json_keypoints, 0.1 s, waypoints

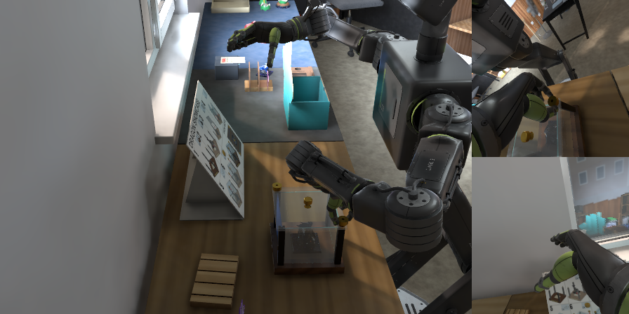R 455 -92 1278, 50 72 -47, 86 -36 35, 96, tips 15 -12 123, 21 106 124, 4 106 125, -13 107 122, -28 104 102. L 243 223 974, -1 -1 -100, 92 38 -1, 9, tips 15 -31 124, 15 -66 125, 7 -44 70, -10 -41 62, -22 -41 56. Camera 480 1144 1754, 1 -84 -54, -100 0 -2
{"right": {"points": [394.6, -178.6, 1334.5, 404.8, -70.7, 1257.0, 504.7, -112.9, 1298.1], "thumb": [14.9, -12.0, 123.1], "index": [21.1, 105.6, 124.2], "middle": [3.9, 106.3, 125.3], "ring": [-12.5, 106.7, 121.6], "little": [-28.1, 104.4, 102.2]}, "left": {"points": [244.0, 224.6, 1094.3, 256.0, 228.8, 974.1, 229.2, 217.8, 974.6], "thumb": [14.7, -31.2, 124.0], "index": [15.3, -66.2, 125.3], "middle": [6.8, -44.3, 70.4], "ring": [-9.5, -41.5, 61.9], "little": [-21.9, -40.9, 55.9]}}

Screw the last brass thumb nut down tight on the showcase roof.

{"right": {"points": [394.9, -179.5, 1334.2, 405.1, -71.5, 1256.8, 505.0, -113.8, 1297.9]}, "left": {"points": [242.9, 223.5, 1094.5, 251.7, 226.8, 974.4, 233.3, 219.0, 974.5], "thumb": [9.0, -47.6, 120.7], "index": [21.8, -50.1, 121.4], "middle": [6.8, -44.4, 70.6], "ring": [-9.5, -41.5, 62.0], "little": [-21.5, -40.9, 55.0]}}
